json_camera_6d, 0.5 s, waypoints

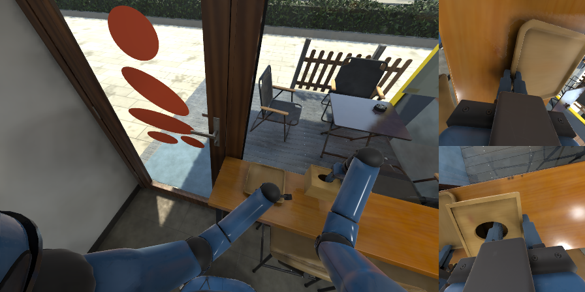R 510 158 757, 6 53 85, 95 22 -21, 41. L 211 250 830, 12 35 93, 28 -91 31, 9. Base. Camera 1741, 0 -68 -73
{"right": {"position": [0.510, 0.158, 0.757], "rotation": [0.301, -0.820, 0.487, 0.952, 0.225, -0.210], "gripper": 0.041}, "left": {"position": [0.211, 0.250, 0.830], "rotation": [-0.951, -0.227, 0.210, 0.284, -0.909, 0.305], "gripper": 0.009}, "base": [0.000, 0.000, 0.000]}

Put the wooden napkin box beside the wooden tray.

{"right": {"position": [0.511, 0.158, 0.756], "rotation": [0.302, -0.820, 0.486, 0.952, 0.227, -0.207], "gripper": 0.031}, "left": {"position": [0.213, 0.250, 0.832], "rotation": [-0.951, -0.227, 0.209, 0.281, -0.918, 0.280], "gripper": 0.000}, "base": [0.000, 0.000, 0.000]}
